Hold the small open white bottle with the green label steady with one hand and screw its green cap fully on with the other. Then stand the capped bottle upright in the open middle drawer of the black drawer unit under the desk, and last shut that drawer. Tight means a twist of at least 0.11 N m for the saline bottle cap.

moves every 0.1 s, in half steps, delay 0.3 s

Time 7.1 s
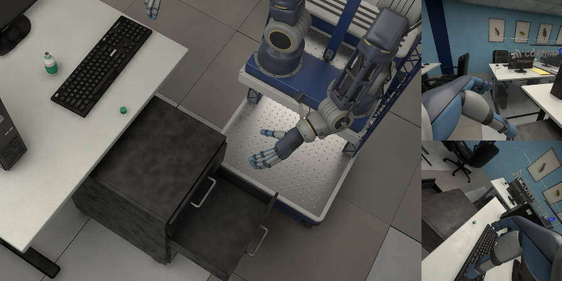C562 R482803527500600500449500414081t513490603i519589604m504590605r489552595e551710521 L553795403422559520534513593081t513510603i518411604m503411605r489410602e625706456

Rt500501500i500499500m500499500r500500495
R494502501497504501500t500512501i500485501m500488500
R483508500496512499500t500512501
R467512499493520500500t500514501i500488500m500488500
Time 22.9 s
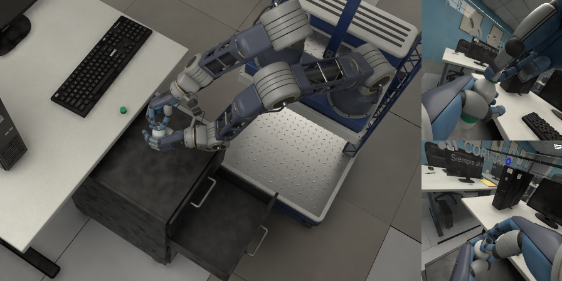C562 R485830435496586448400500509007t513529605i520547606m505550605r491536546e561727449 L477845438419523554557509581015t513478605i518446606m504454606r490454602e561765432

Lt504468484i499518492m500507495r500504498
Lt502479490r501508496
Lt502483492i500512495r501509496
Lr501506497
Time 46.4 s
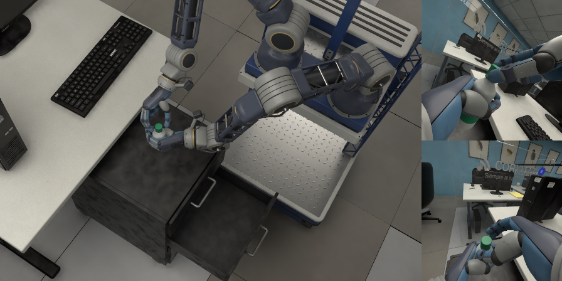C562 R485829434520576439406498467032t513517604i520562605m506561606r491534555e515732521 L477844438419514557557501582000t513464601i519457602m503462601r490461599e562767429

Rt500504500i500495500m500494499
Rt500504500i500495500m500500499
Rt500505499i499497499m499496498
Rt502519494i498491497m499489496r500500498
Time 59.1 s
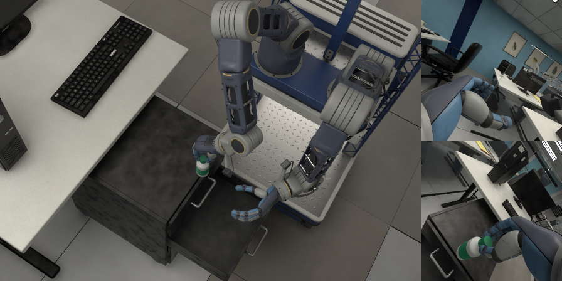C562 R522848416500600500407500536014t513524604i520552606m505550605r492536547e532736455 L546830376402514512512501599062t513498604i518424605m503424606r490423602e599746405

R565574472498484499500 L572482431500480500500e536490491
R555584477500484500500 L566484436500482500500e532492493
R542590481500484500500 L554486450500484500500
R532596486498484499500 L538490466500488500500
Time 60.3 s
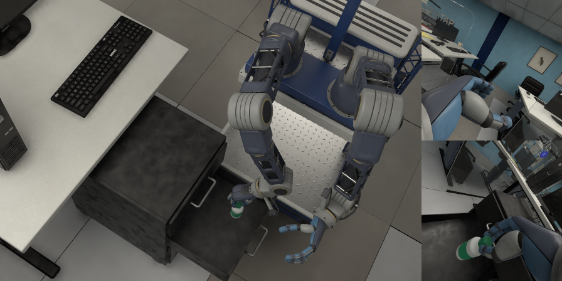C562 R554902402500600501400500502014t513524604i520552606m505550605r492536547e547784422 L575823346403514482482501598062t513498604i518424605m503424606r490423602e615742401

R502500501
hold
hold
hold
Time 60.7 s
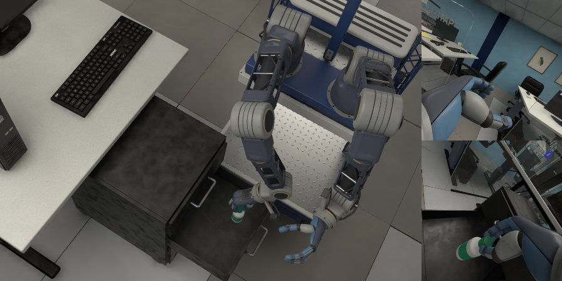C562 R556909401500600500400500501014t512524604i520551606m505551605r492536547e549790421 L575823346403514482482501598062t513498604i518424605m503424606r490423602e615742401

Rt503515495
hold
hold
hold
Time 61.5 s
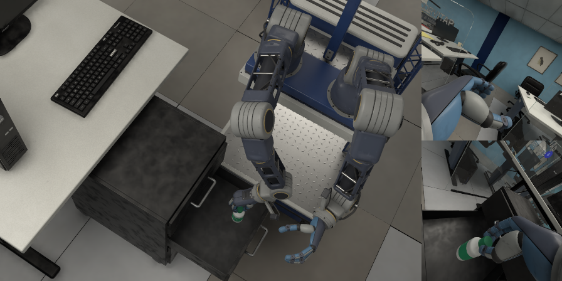C562 R556909401500600500400500500014t513524604i520551606m505551605r492536547e549790421 L575823346403514482482501598062t513498604i518424605m503424606r490423602e615742401

R498584496492500504500
R498594496493500503500
R498596499496500502500e518598513
R500592500
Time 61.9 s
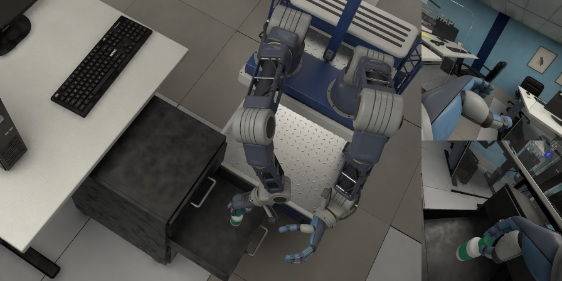C562 R555918400498600498400498501014t513524604i520551606m505551605r492536547e552799420 L575823346403514482482501598062t513498604i518424605m503424606r490423602e615742401

R500584500497500501500
R500564500
R501544503
R501528503
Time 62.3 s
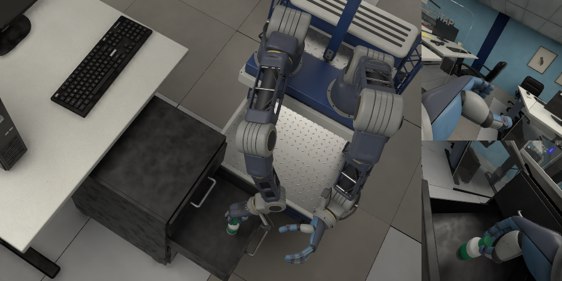C562 R555939399496600495400496501014t513524604i520551606m505551605r492536547e557820422 L575823346403514482482501598062t513498604i518424605m503424606r490423602e615742401

R502518501
R500514500
R500512500
R499506502
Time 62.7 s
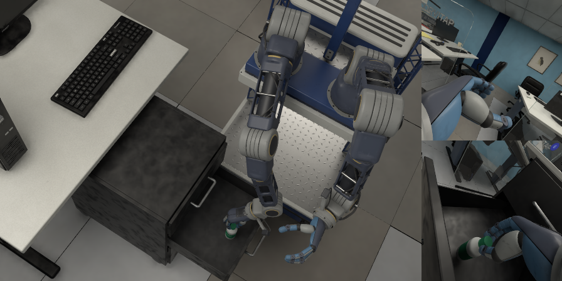C562 R555951399496600494400496501014t513524604i520551606m505551605r492536547e560831425 L575823346403514482482501598062t513498604i518424605m503424606r490423602e614742401

R500500500
hold
hold
Rt501511497i499492497m499496498
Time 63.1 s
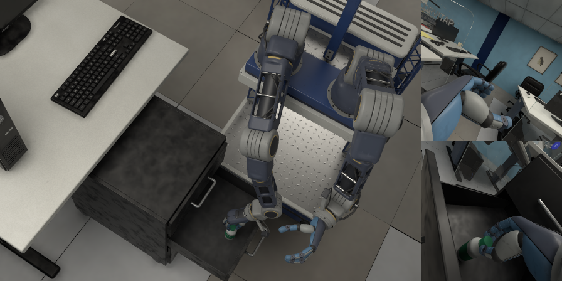C562 R555953399496600494400496501014t513524604i520551606m505550605r492536547e561833426 L575823346403514482482501598062t513498604i518424605m503424606r490423602e614742401

Rt500504499i500497499m500498499
Rt500499500i500501500m500501500
Rt500497500i499504500m501503500
Rt500495500i500505500m500505500
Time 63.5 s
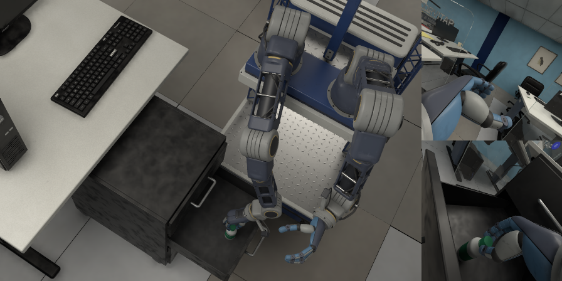C562 R555953399496600494400496501014t513524604i520551606m505550605r492536547e561833426 L575823346403514482482501598062t513498604i518424605m503424606r490423602e615742401

Rt500490500i500513499m500513500r500499504
Rt500493500i500510499m500510500r500498505
Rt500497500i499505499r500498506
Rr500499504
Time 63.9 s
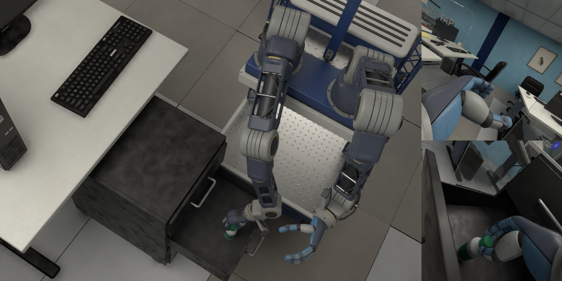C562 R555954399496600494400496501021t512521604i520555606m505554605r492536547e561833426 L575823346403514482482501598062t513498604i518424605m503424606r490423602e615742401

Ri500499500r500500503
hold
hold
L502496501
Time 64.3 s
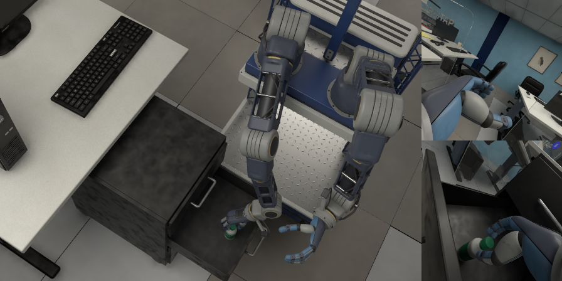C562 R555954399496600494400496501036t512515604i520564605m505563605r492534553e561833426 L575823346403514482482501598062t513498604i518424605m503424606r490423602e615742401

Re495500497 Le501502506
Re491500492 Le502504511
Re490500490 Le503504517
Re488498489 L501496503e505504521
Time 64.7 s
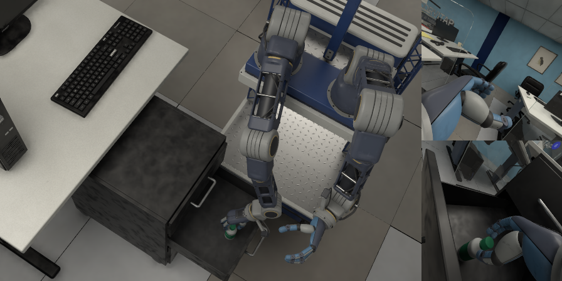C562 R555954399496600494400496501036t512515604i520563605m505563605r492534555e561833426 L575823346403514482482501598062t513498604i518424605m503424606r490423602e615742401

R502496501e489500488 Le507506522
Re488500489 Le507508525
Re490500490 Le507510525
Re491502492 Le506510523
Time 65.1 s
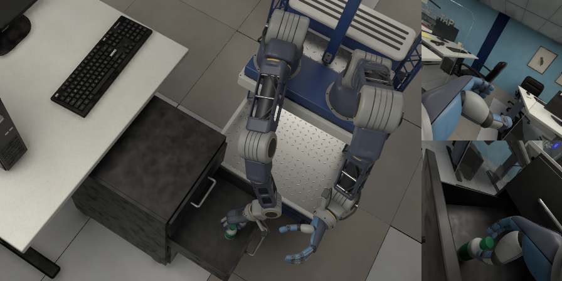C562 R555954399496600494400496501036t512515604i520563605m505563605r492534555e559834424 L575823346403514482482501598062t513498604i518424605m503424606r490423602e615743405

R499498502e492502494 Le505510521
R499500502e493504495 Le506510516
Re495504497 L501500503e505508511
Le502506504
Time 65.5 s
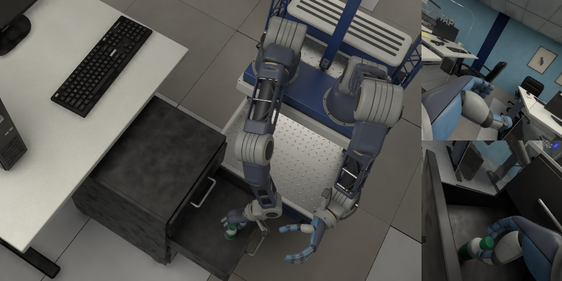C562 R555953399496600494400496501036t512515604i520563605m505563605r492534555e557834422 L575823346403514482482501598062t513498604i518424605m503424606r490423602e617745410

hold
hold
hold
R500478500
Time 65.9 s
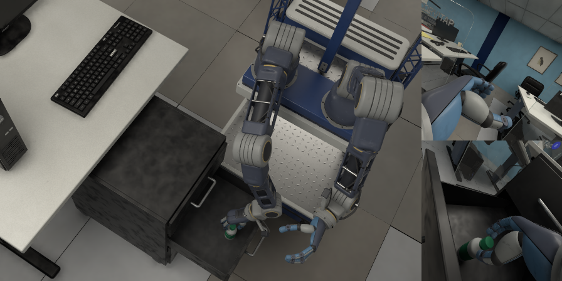C562 R555954399496600494400496501036t512515604i520563605m505563605r492534555e556834421 L575823346403514482482501598062t513498604i518424605m503424606r490423602e618746413

R502452501
R502426501
R508414503503496502500
R530428506507488507500
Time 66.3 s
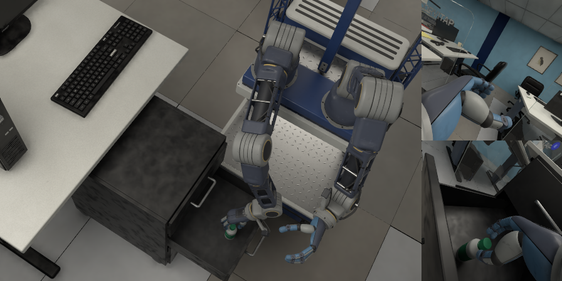C562 R555950399496600494400496501036t512515604i520563605m505563605r492534555e556832421 L575823346403514483482501598062t513498604i518424605m503424606r490423602e618746413

R551452511510480514500
R561476513515474517500
R564492513515472517500
R565500516514472519500
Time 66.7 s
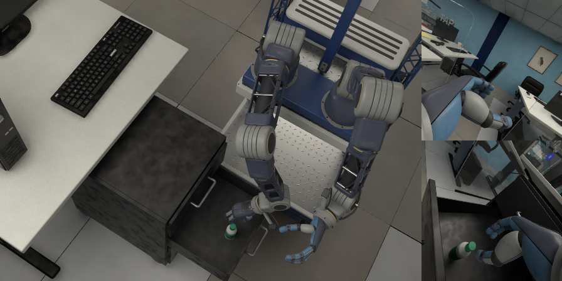C562 R559935400493600497400493494036t512515604i520563605m505563605r492534555e556818419 L575823346403514482482501598062t513498604i518424605m503424606r490423602e618746413

R565500516514472519500e567522495
R566498514515472517500e564522498
R566500514515474517500e572518501
R566500514514474519500e574520505
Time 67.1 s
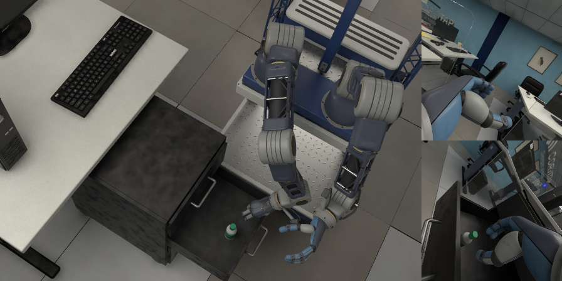C562 R572933403479598504406481472036t512515604i520563605m505563605r492534555e571818416 L575823346403514483482501598062t513498604i518424605m503424606r490423602e618746413

R565500516514472519500e576522509
R565500516515472517500e570520512 L499498502
R565504516515472517500
R560520515513474516500
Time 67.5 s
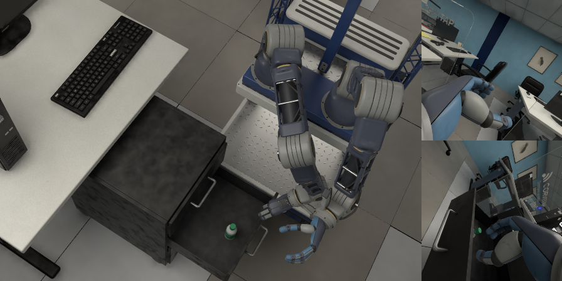C562 R586933407464593509417473452036t512515604i520563605m505563605r492534555e587823416 L575823346403514482482501598062t513498604i518424605m503424606r490423602e618746413

R552542512511478515500
R530562509506486509500
R511572505
R503562502
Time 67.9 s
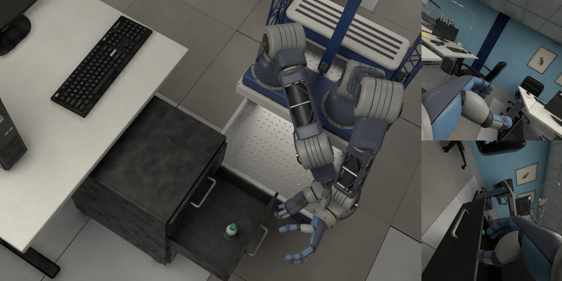C562 R599936410450586510432469433036t512515604i520563605m505563605r492534555e602829420 L575823346403514483482501598062t513498604i518424605m503424606r490423602e618746413

R500542500500500500500
R500518500
hold
R500498500
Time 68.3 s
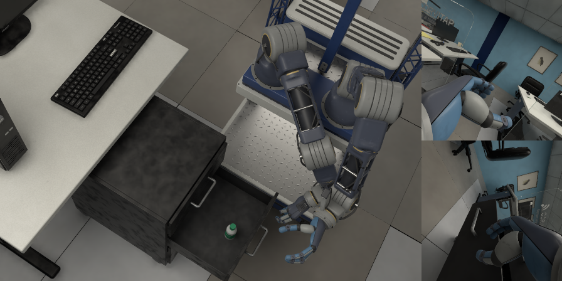C562 R602950411448585510436468430036t512515604i520563605m505563605r492534555e609843426 L575823346403514482482501598062t513498604i518424605m503424606r490423602e618746413

hold
hold
hold
R489498509
R476500517
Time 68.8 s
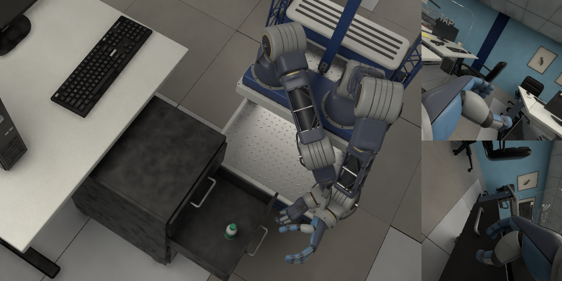C562 R602951411448585510436468430036t512515604i520563605m505563605r492534555e609845427 L575823346403514483482501598062t513498604i518424605m503424606r490423602e618746413

R469500520
R466498521
R461498524
R455498530
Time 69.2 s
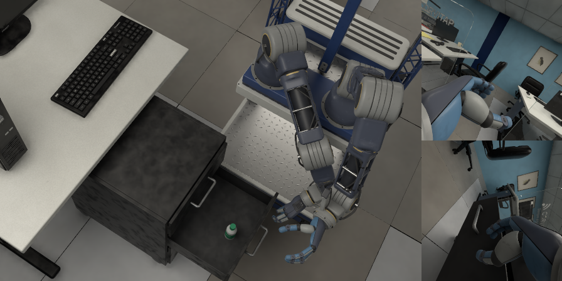C562 R598952413448585510436468430036t512515604i520563605m505563605r492534555e608845427 L575823346403514483482501598062t513498604i518424605m503424606r490423602e618746413

R443498536m499500501
R436498541
R432500543
R430500544e461504493
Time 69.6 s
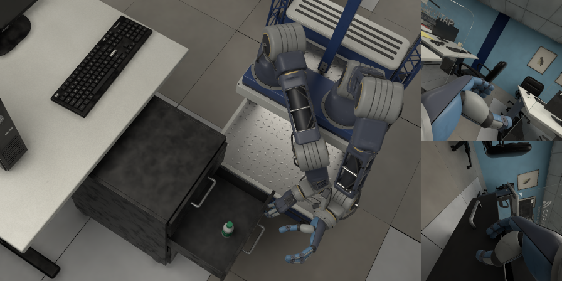C562 R590951418448585509436469430035t512515604i520563605m506563605r492534555e604844425 L575823346403514483482501598062t513498604i518424605m503424606r490423602e618746413

R432500543
R432498543
R432498543m499501501
R432500543m499502501
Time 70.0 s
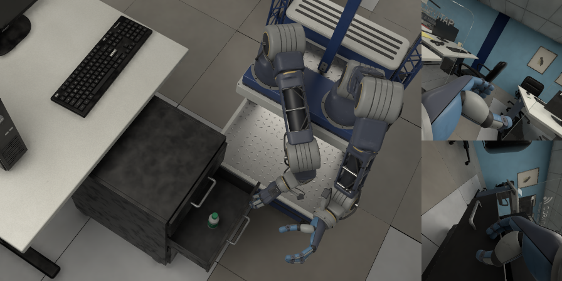C562 R575952426448585509436468430035t512515604i520563605m506563605r492534555e597843423 L575823346403514483482501598062t513498604i518424605m503424606r490423602e618746413

R432500543
R433500544
R436498541
R442498535m499503500e463514504
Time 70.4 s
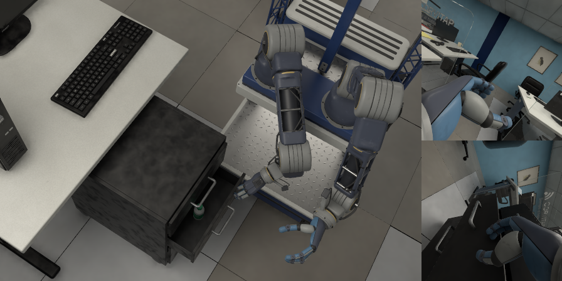C562 R561951435448585509436468430035t512515604i520563605m505562605r492534555e590845422 L575823346403514483482501598062t513498604i518424605m503424606r490423602e618746413

R453500529
R465500522
R476498517m500503501
R478498514
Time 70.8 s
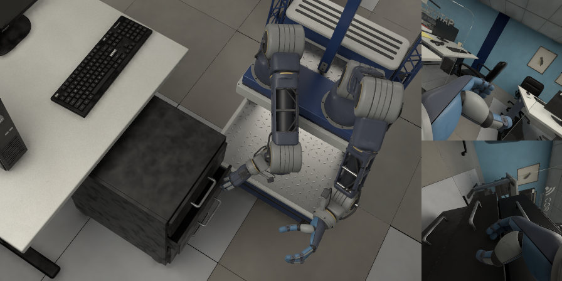C562 R548952442448585509436468430035t512515604i520563605m505562605r492534555e583847422 L575823346403514483482501598062t513498604i518424605m503424606r490423602e618746413

R479498512
R482498512
R488498506
R496500502m501500500
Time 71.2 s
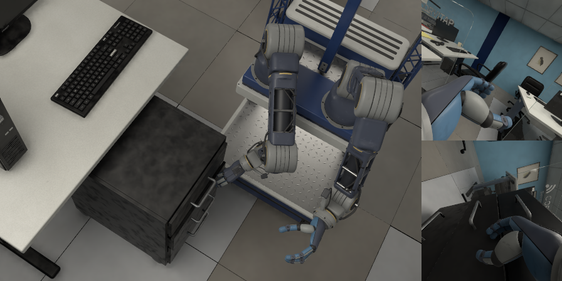C562 R543952446448585510436468430035t512515604i520563605m505563605r492534555e580849423 L575823346403514483482501598062t513498604i518424605m503424606r490423602e618746413

hold
hold
Rm499500500
hold
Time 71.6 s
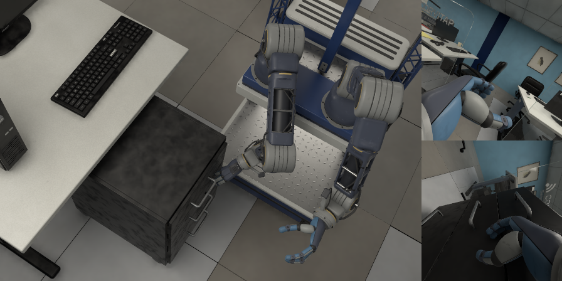C562 R541951447448585509436468430036t512515604i520563605m506564605r492534555e579849423 L575823346403514483482501598062t513498604i518424605m503424606r490423602e618746413

R503498499t500494500i500507500m499507500
R513492495t500488500i500513500m499515500
R527486485m499516499
R543480474i500506500m500507500
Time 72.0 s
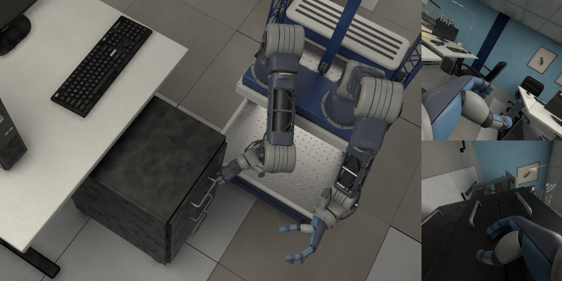C562 R541952447448585510436468430036t512515604i520563605m505564605r492534555e579849423 L575823346403514483482501598062t513498604i518424605m503424606r490423602e618746413

R553476469m501500500
R553476469m501497500
R547480474
R536484479
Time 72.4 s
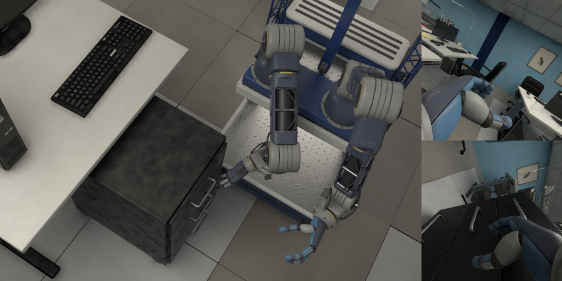C562 R548948443448585510436468430061t512504604i520575605m505579605r492534555e582846422 L575823346403514483482501598062t513498604i518424605m503424606r490423602e618746413

R525488485
R512492494
hold
hold
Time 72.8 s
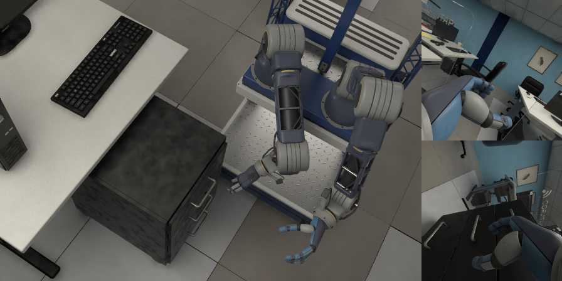C562 R557945437448585510436468430060t512503604i520576605m506576605r492534555e587840420 L575823346403514483482501598062t513498604i518424605m503424606r490423602e618746413

hold
hold
hold
hold
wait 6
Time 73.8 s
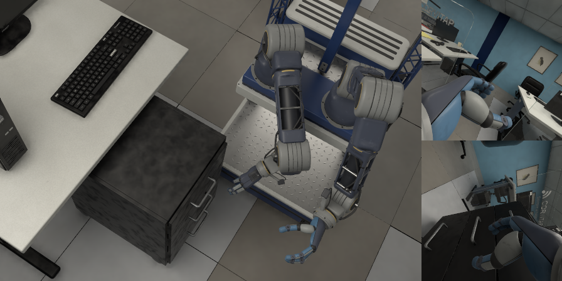C562 R558944437448585510436468430060t512503604i520576605m506576605r492534555e588839420 L575823346403514482482501598062t513498604i518424605m503424606r490423602e618746413

hold
hold
hold
hold
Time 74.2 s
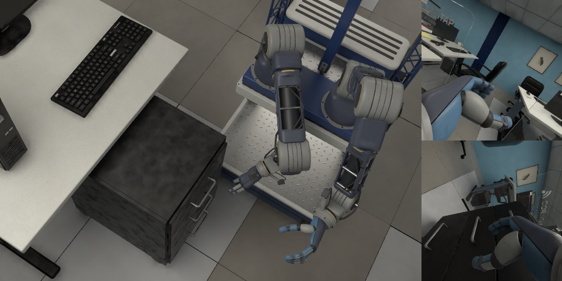C562 R558944437448585510436468430060t512503604i520576605m506576605r492534555e588839420 L575823346403514482482501598062t513498604i518424605m503424606r490423602e618746413

hold
hold
hold
hold
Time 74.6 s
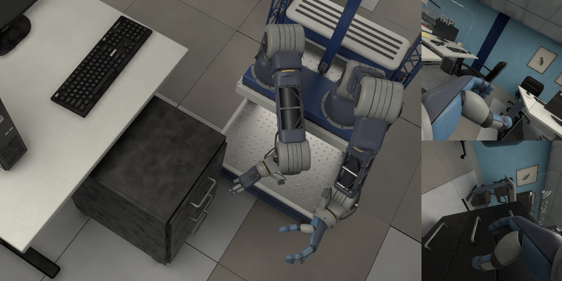C562 R558944437448585510436468430060t512503604i520576605m506576605r492534555e588839420 L575823346403514482482501598062t513498604i518424605m503424606r490423602e618746413

done
